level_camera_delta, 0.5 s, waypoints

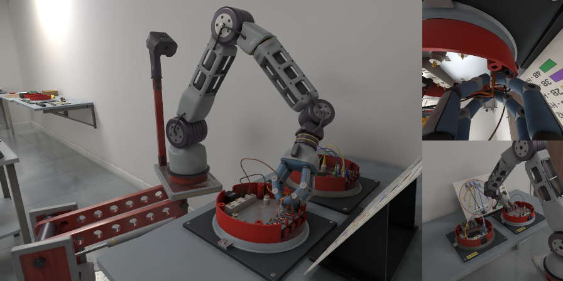R 182 337 630, -42 74 -52, 74 -5 -67, 7, tips 18 -12 145, 18 11 144, -18 8 146, -18 -8 146. Base. Camera 414, -1 27 96, 100 2 0

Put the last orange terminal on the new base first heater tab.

R504497499502503504509t500500500i500506503m500480490r500520490 B500500500
